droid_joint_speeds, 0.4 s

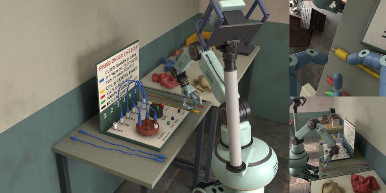R joints 38 38 92 -9 77 -21, 256 -297 39, -60 15 -79, 77 -18 -62, 38, tips 0 -27 133, 23 14 132, -24 14 132. Torso joints 193. Base. Camera -289 1432 1048, 41 -78 -47, -88 -47 0

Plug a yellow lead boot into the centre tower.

[-0.01, 0.01, 0.00, -0.01, 0.00, 0.02, 0.73, 0.000, 0.000, 0.000, 0.000, 0.000, 0.000, 0.000, 0.000, 0.000, 0.000, 0.000, 0.000, 0.000]
